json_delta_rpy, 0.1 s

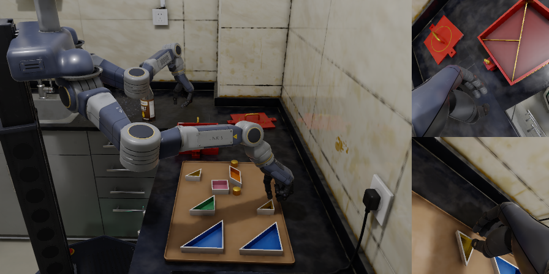R 564 -514 66, -8 3 -100, 89 -45 -8, 10, tips 15 34 125, 24 59 126, 7 60 125, -9 40 66, -21 39 60. L 515 179 132, -34 16 -93, -84 40 38, 18, tips 15 -31 124, 23 -64 126, 6 -64 125, -10 -40 66, -21 -39 60. Base. Camera 26 -1188 684, 37 81 -45, 91 -41 0

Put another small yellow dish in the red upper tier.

{"right": {"position": {"x": 0.0, "y": -0.4, "z": -8.5}}}
